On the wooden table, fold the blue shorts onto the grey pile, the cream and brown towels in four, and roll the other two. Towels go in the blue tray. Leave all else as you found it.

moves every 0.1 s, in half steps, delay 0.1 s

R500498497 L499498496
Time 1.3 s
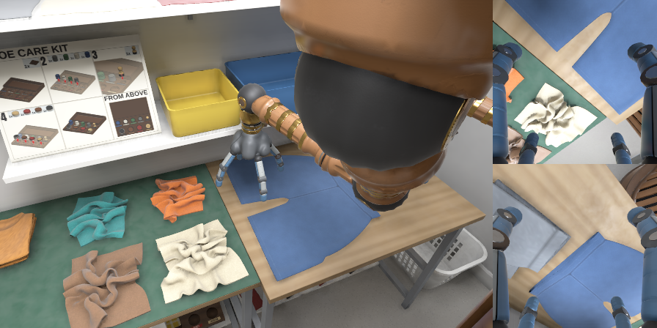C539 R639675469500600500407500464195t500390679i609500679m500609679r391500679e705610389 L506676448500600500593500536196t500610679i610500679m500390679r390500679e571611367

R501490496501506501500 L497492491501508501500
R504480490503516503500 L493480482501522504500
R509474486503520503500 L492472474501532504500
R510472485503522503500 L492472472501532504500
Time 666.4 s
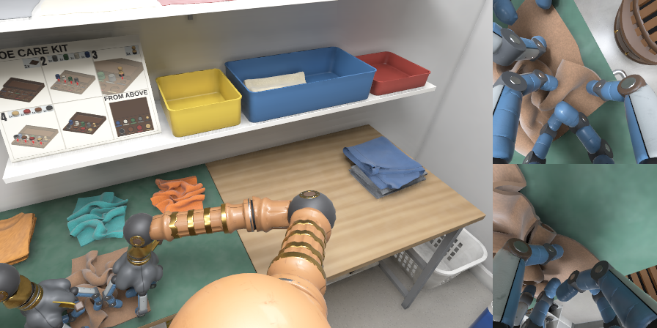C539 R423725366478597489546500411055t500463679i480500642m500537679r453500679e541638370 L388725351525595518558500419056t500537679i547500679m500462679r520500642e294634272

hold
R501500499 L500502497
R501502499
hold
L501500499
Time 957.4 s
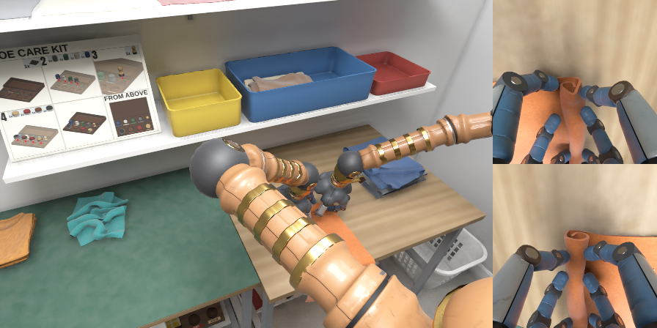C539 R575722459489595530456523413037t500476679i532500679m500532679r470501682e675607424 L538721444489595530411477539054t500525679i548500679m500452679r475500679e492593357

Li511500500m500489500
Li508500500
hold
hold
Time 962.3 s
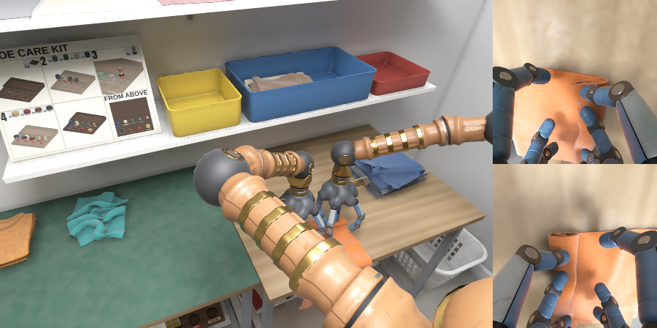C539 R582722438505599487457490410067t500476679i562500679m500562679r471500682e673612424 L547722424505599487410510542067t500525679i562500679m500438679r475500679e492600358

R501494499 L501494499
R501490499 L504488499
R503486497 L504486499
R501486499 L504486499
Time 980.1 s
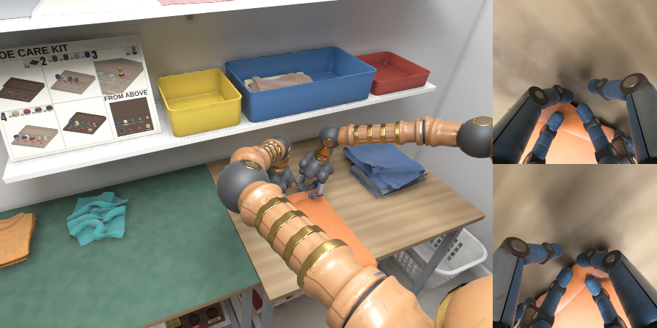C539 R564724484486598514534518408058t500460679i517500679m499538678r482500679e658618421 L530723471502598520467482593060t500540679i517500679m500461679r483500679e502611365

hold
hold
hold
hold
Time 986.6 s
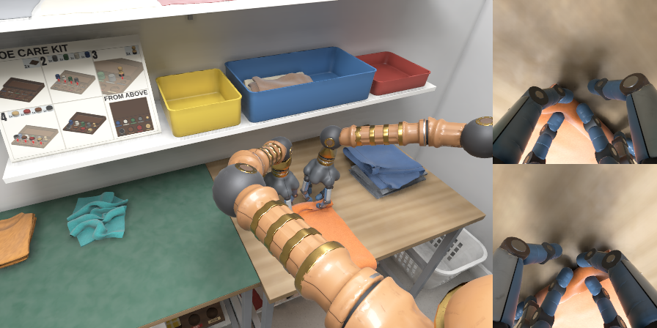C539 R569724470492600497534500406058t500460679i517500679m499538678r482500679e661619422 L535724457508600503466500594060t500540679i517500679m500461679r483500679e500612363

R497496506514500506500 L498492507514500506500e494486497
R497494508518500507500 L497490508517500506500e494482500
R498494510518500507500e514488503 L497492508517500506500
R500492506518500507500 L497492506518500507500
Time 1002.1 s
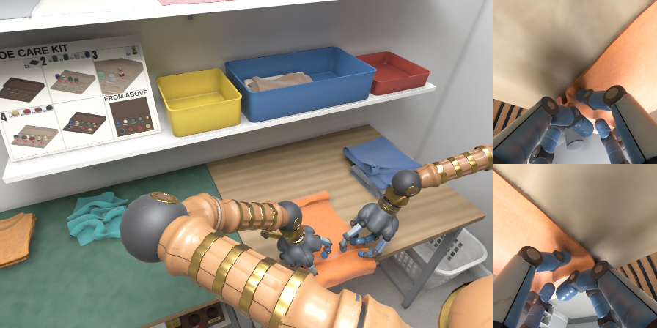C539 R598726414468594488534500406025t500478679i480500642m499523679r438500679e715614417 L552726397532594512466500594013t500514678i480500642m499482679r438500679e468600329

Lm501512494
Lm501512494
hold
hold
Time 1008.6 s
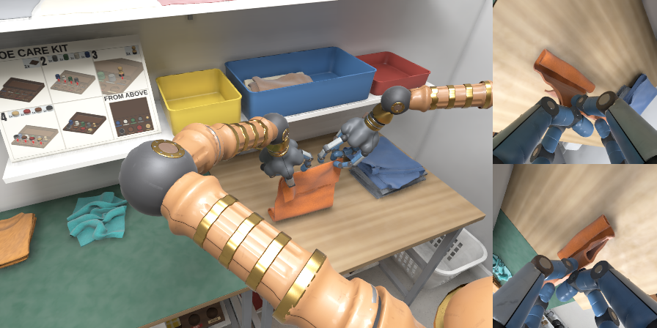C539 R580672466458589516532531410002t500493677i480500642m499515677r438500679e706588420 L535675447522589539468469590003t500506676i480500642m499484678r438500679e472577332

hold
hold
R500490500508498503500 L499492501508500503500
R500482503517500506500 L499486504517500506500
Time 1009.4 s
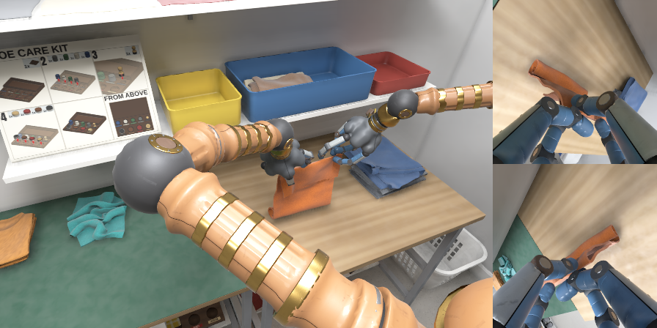C539 R579668468453584529530546417002t500493677i480500642m499515677r438500679e709585419 L534672449517584552470454584003t500506676i480500642m499484678r438500679e472573330

R490506527521500507500e499526504 L490508527521500507500
R491510525520500509500e503530503 L491508525521500507500
R493514521517500509500 L493514521517500506500m501513493
R494520517514500506500 L494520517514500503500m501514493e496550510
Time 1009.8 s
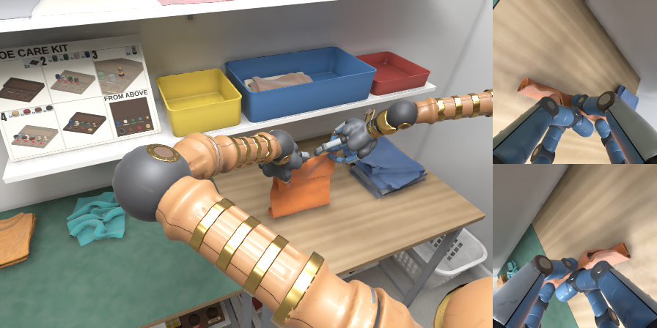C539 R577670475449576541528559425002t500493677i480500642m499515677r438500679e710589419 L532674456513576564473441576003t500506676i480500642m499484678r438500679e471577330

R496524516511502503500m501487494 L494522517513498504500e494548506
R494524517510502504500 L493524515510498504500
R494524517510500504500 L494524517510500504500
R494524517511500503500m501487493 L494524517511500503500m501514492
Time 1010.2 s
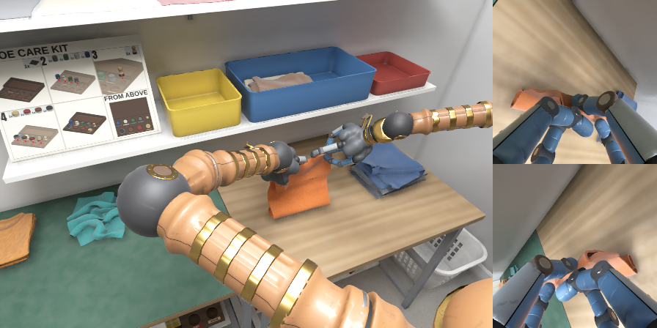C539 R575676479447570547525566429002t500493677i480500642m499514677r438500679e710597420 L530679461511571570475434571002t500506676i480500642m499485678r438500679e470587331

R494524517511500503500 L494524517511500503500
R494522514510500504500 L494522514511500503500
R497512508m501487493 L497512508
hold
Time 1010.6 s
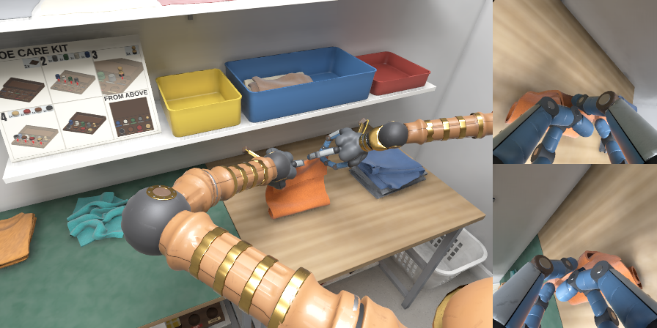C539 R573681483445566551524571434002t500492677i480500642m499514677r438500679e709606420 L529684465510566574476429566002t500506676i480500642m499485678r438500679e468598331

L503496497501500501500
hold
hold
hold
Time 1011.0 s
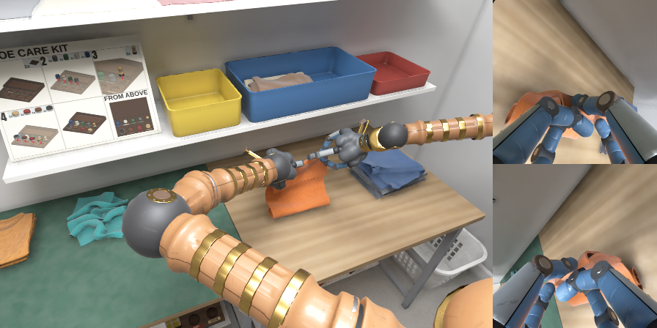C539 R573681483445566552524572434002t500492677i480500642m499514677r438500679e710607420 L529684465509566575477428566002t500506677i480500642m499485678r438500679e468600331

hold
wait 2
R497512506503500500500 L497514506503500500500
R494528514504500501500 L494528514
R494536517 L494536517503500500500
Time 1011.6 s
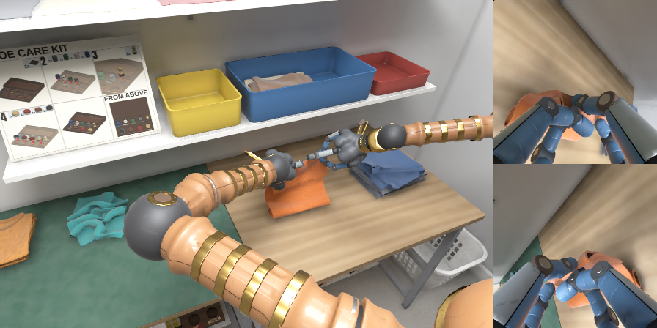C539 R573683485445565552524572435002t500492677i480500642m499514677r438500679e709608420 L528687466509565575477428565002t500506677i480500642m499485678r438500679e468601331

R496534518504500501500 L493534518504500501500
R496532516 L494534517504500501500
R496532516504500501500 L494532514504500501500
R494532514504500501500 L494532514504498501500
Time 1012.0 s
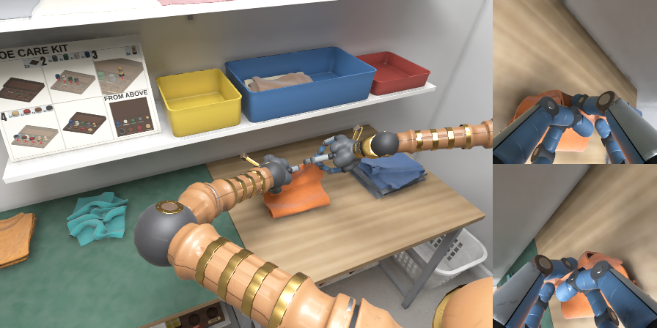C539 R571691489444563554523574437002t500492677i480500642m499514677r438500679e706615420 L527695471509563577477426564002t500506677i480500642m499485678r438500679e470609333

R496534516 L494532517504498501500
R496532518 L493530518501500501500
R494530520 L493526518499500501500
R493528518497500500500 L496524518497500500500
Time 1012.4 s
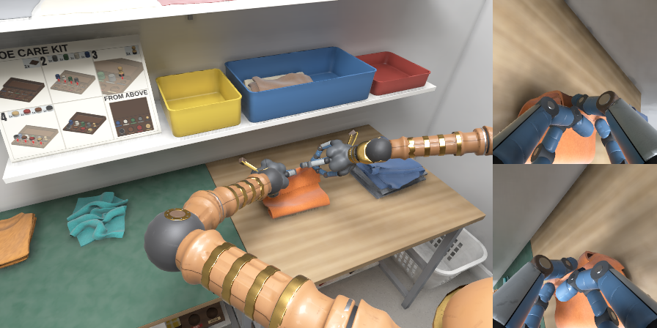C539 R570699494444563554523575438002t500492677i480500642m499514677r438500679e703621420 L525702475508563578478425563002t500507677i480500642m499485678r438500679e472616335

R494528517 L496524518
R496528518499502499500 L493524518499500499500
R493530518499502499500 L493524518496500499500
R493528518497500500500 L491524520
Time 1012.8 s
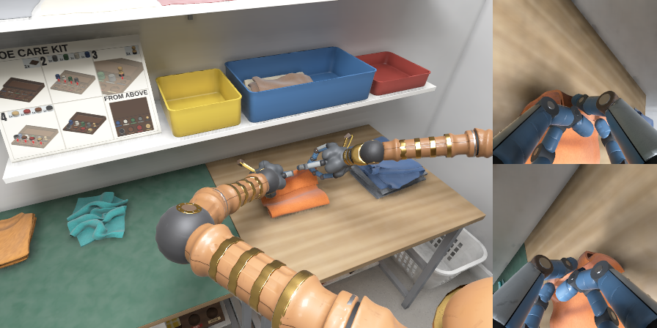C539 R568706498445564553523573436002t500492677i480500642m499514677r438500679e698623421 L523708480509564576477427564002t500506677i480500642m499485678r438500679e476618340

R494528520496500499500 L493524518497500500500
R494526517496500499500 L494524514496500499500
R494524514496500499500 L496518516496500499500
R497524514494500497500 L494518514494498497500
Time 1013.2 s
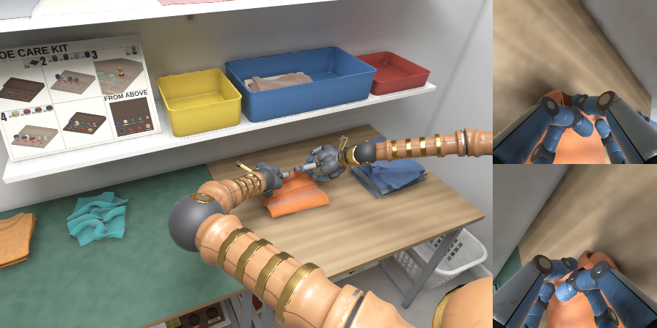C539 R566713503445566551524571434002t500492677i480500642m499514677r438500679e691623422 L522714484510566574477429567002t500506676i480500642m499485678r438500679e481617345

R497522514494500497500 L497520514494498497500
R494522514496500499500 L496520516494500500500
R496520513496500499500 L496516513494500500500
R498510507 L497508506
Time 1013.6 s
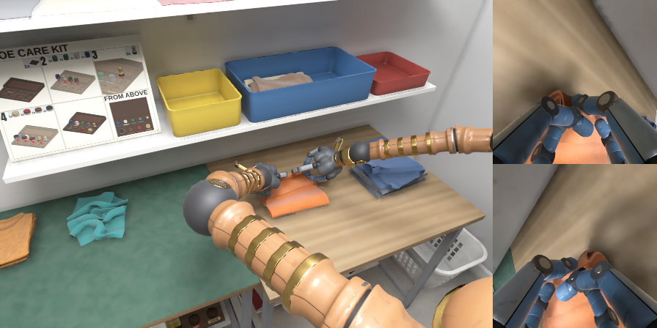C539 R565719506446569548525568431002t500492677i480500642m499514677r438500679e683621423 L520719488511569571475432569002t500506676i480500642m499485678r438500679e487614352

hold
hold
L501496496
R501500496
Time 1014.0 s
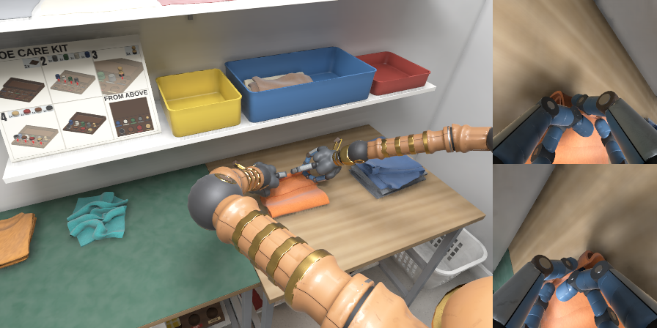C539 R565720507446570547525567430002t500492677i480500642m499514677r438500679e680621423 L520720489511570571475433570002t500506676i480500642m499485678r438500679e489612354

hold
hold
R502498493 L503500494
hold
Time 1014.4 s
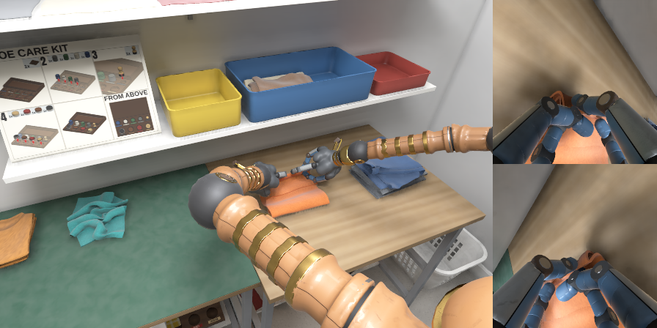C539 R565720507446570547525567430002t500492677i480500642m499514677r438500679e680621423 L520720489510570571475433570002t500506676i480500642m499485678r438500679e489612355

hold
hold
R501500496 Lt500505499m501493500
Lt500509500
Lt500509500m501493500
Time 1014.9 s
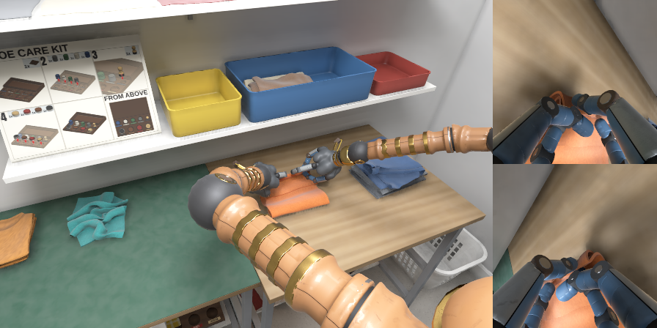C539 R565720507446570547525567430002t500492677i480500642m499514677r438500679e680621423 L520720489510570571475433570007t500508676i480500642m499483677r438500679e489612355

Lt500510500m501493500
Lt500510499m500493500
Lt500511500m500492501
Lt500515502m500490502
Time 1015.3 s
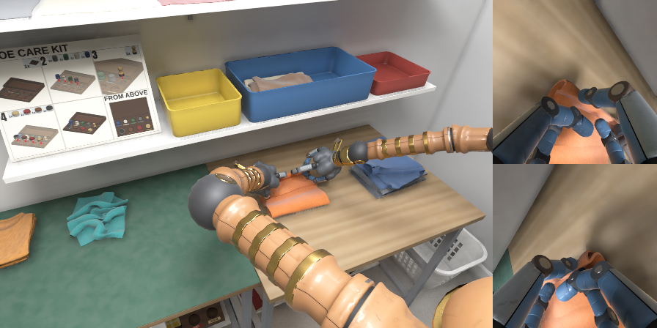C539 R565720507446570547525567430002t500492677i480500642m499514677r438500679e680621423 L520720489510570571475433570028t500522675i480500642m500474677r438500679e489612354

Lt500517503
Lt500515503
hold
hold
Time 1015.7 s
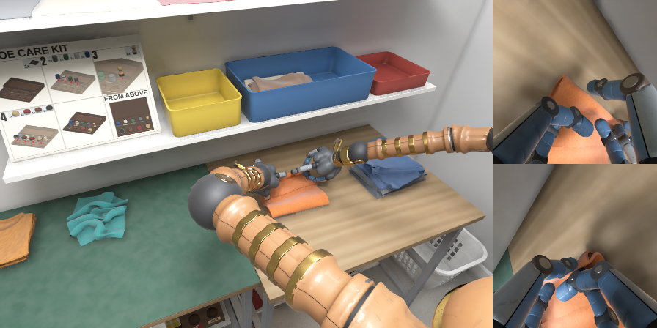C539 R565720507446570547525567430002t500492677i480500642m499514677r438500679e680621423 L520720489510570571475433570054t500541679i480500642m500467679r438500679e489612354

Lt500501500
Rt500495499m501507500
Rt500491500
Rt500491500
Rt500490499m500507500
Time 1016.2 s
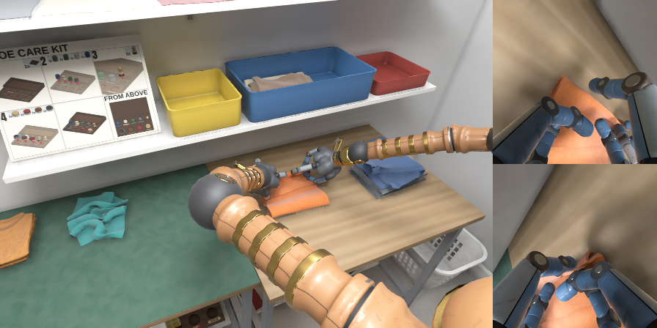C539 R565720507446570547525567430012t500487677i480500642m500519676r438500679e680621423 L520720489510570571475433570056t500542679i480500642m500467679r438500679e489612355

Rt500490499m500508500
Rt500489500m500509501
Rt500485502m500511502
Rt500483503m500509502
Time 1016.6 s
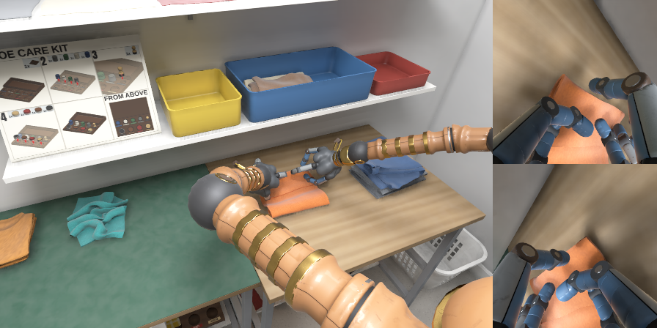C539 R565720507446570547525567430034t500474676i480500642m500527677r438500679e680621423 L520720489510570571475433570056t500542679i480500642m500467679r438500679e489612355

Rt500486502
hold
Rm500502501
hold
hold
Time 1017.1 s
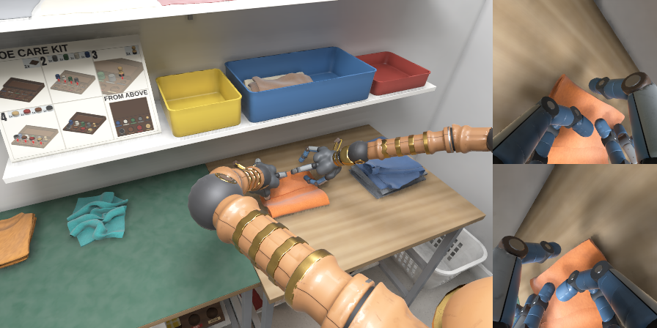C539 R565720507446570547525567430056t500458679i480500642m500533678r438500679e680621423 L520720489510570571475433570056t500542679i480500642m500467679r438500679e489612355

R500482489499500499500 L507482490499500499500
R497466480496500499500 L513466485496500499500
R495458477496500499500 L513458482496500499500
R496462476494500497500 L514462480494500497500e510450510
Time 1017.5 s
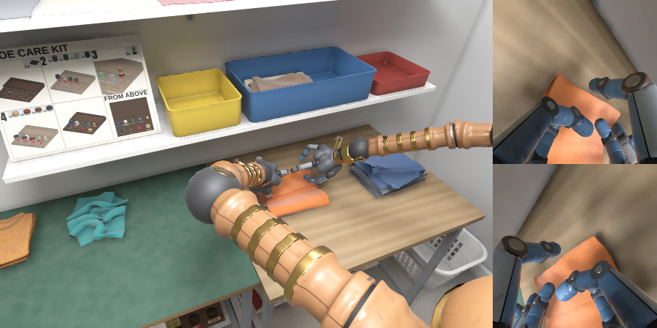C539 R564715505447571546526565429057t500458679i480500642m500534679r438500679e681617423 L521715487511571569474435571057t500542679i480500642m500466679r438500679e488608354

R503472469490500496500 L514472475489500497500
R510480465483500494500 L515480469483500494500e525440520
R515482461479500493500 L512482466480500494500e513460507
R515478455477500491500 L517482458476502493500e494490494
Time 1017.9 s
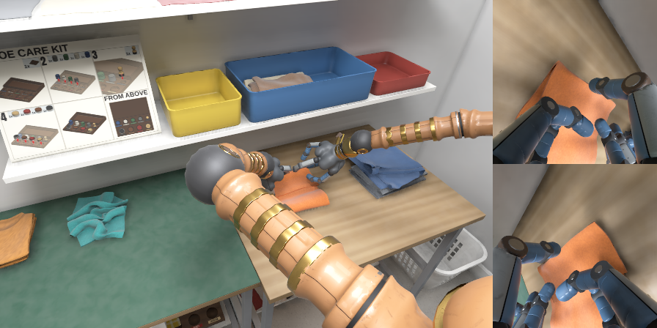C539 R566710498450577539528558423057t500457679i480500642m500534679r438500679e682609424 L523710482513577563471442577058t500542679i480500642m500466679r438500679e489596355

R516476451475500491500 L522476454475502491500e479516484
R516474448473498490500 L519476454473502490500
R512480455476498493500 L515480461477502491500
R507490476 L510488479487500496500
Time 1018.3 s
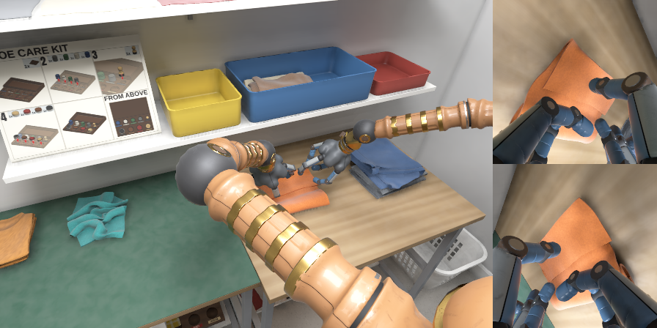C539 R569706488455586525531541414057t500457679i480500642m500534679r438500679e685602424 L527705472519586548469459586058t500542679i480500642m500465679r438500679e486593352

hold
hold
hold
L501498496
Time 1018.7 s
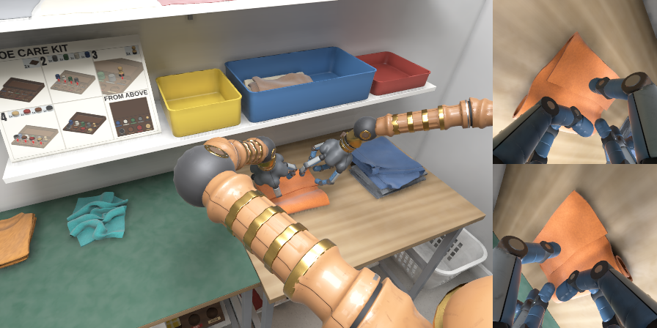C539 R570705486456587521532538413057t500457679i480500642m500534679r438500679e686602424 L528705471520587545468463587058t500542679i480500642m500465679r438500679e485593351

R500496497
hold
R500496500
hold
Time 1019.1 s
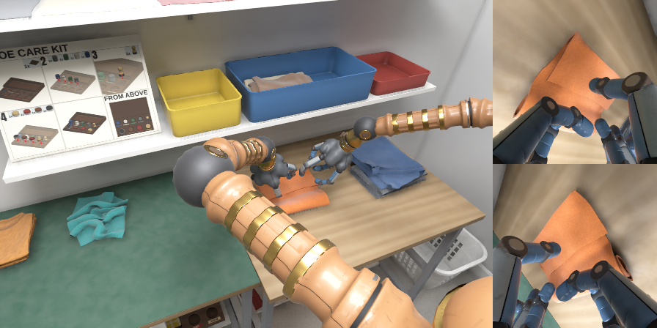C539 R570705486456587521532538413057t500457679i480500642m500534679r438500679e686602424 L528705471520587545468463587058t500542679i480500642m500465679r438500679e485593351

hold
Lt500505500i503500507m500492500r507500500
Li510500512m500492499r507500502
Li510500512m500492499
Li511500512m500492500r516500497
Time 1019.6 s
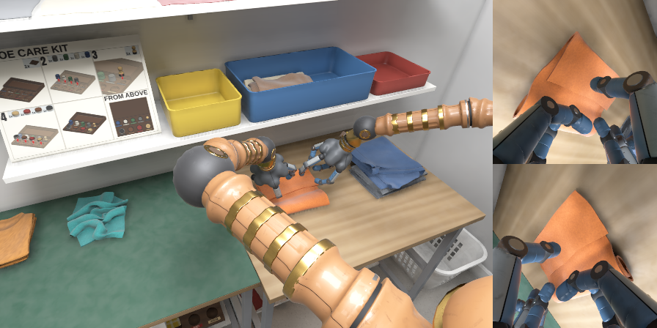C539 R570705486456587521532538413057t500457679i480500642m500534679r438500679e686602424 L528705471520587545468463587066t500546679i483500648m500460679r442500679e485593351

Li512500511r516500496
Li512500511r516500496
Li513500510r515500495
Li513500509r515500494
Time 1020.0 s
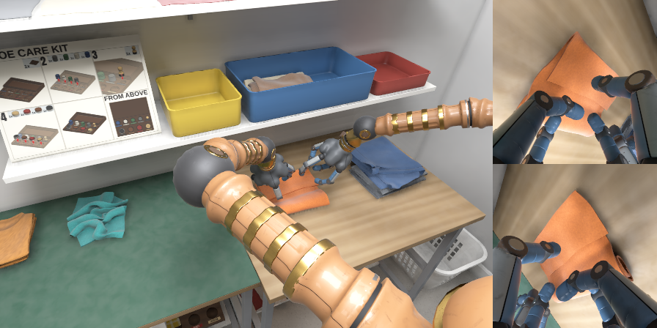C539 R570705486456587521532538413057t500457679i480500642m500534679r438500679e686602424 L528705471520587545468463587075t500547679i497500662m500453679r459500677e485593351

Li514500509r514500494
Li514500508r514500493
Li515500508r513500492
Li515500507r513500492
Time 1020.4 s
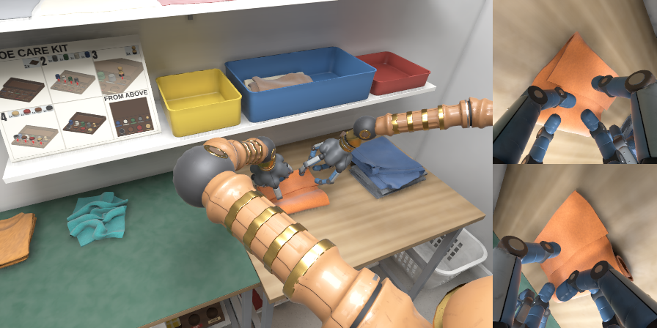C539 R570705486456587521532538413057t500457679i480500642m500534679r438500679e686602424 L528705471520587545468463587075t500547679i513500674m500453679r476500670e485593351

Li516500506r511500493
Li516500506r510500495
Li516500505r510500495
L500496500i517500504r509500495
